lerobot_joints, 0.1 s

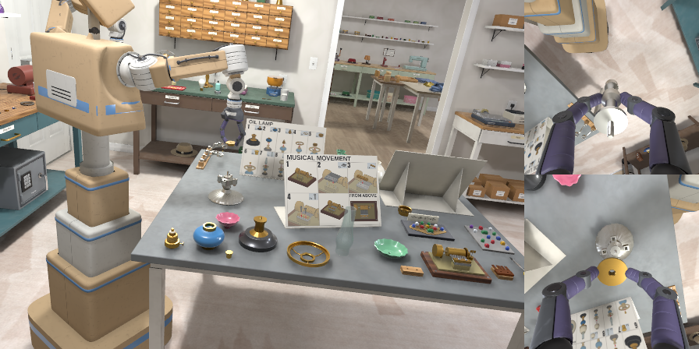R joints 113 46 -119 100 -74 12 43, 399 -360 272, 1 0 -100, -14 99 0, 37, tips 0 -26 146, 0 27 146. L joints 149 40 -123 125 -72 40 78, 305 284 433, -1 0 -100, 1 100 0, 21, tips 0 18 145, 0 -19 146. Torso joints 590. Base. Camera -853 -1392 766, 77 53 -36, 60 -80 10
{"right_j1.pos": 112.6, "right_j2.pos": 46.4, "right_j3.pos": -119.5, "right_j4.pos": 99.8, "right_j5.pos": -74.2, "right_j6.pos": 12.2, "right_j7.pos": 43.0, "right_grip.pos": 29, "right_thumb_x.pos": 0.0, "right_thumb_y.pos": -26.3, "right_thumb_z.pos": 145.7, "right_index_x.pos": 0.0, "right_index_y.pos": 27.3, "right_index_z.pos": 146.0, "left_j1.pos": 149.3, "left_j2.pos": 39.6, "left_j3.pos": -123.1, "left_j4.pos": 124.8, "left_j5.pos": -72.4, "left_j6.pos": 40.0, "left_j7.pos": 77.8, "left_grip.pos": 16, "left_thumb_x.pos": 0.0, "left_thumb_y.pos": 18.4, "left_thumb_z.pos": 145.1, "left_index_x.pos": 0.0, "left_index_y.pos": -18.9, "left_index_z.pos": 146.0, "t1.pos": 590.4, "forward.pos": 0.0, "left.pos": 0.0, "turn_left.pos": 0.0}

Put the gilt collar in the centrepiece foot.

{"right_j1.pos": 112.6, "right_j2.pos": 46.5, "right_j3.pos": -119.4, "right_j4.pos": 100.1, "right_j5.pos": -74.3, "right_j6.pos": 12.1, "right_j7.pos": 43.2, "right_grip.pos": 18, "right_thumb_x.pos": 0.0, "right_thumb_y.pos": -12.7, "right_thumb_z.pos": 141.7, "right_index_x.pos": 0.0, "right_index_y.pos": 7.4, "right_index_z.pos": 140.1, "left_j1.pos": 149.5, "left_j2.pos": 39.7, "left_j3.pos": -123.0, "left_j4.pos": 125.0, "left_j5.pos": -72.5, "left_j6.pos": 40.1, "left_j7.pos": 77.9, "left_grip.pos": 5, "left_thumb_x.pos": 0.0, "left_thumb_y.pos": -7.2, "left_thumb_z.pos": 132.6, "left_index_x.pos": 0.0, "left_index_y.pos": 19.4, "left_index_z.pos": 124.5, "t1.pos": 590.4, "forward.pos": 13.5, "left.pos": -1.8, "turn_left.pos": -0.8}
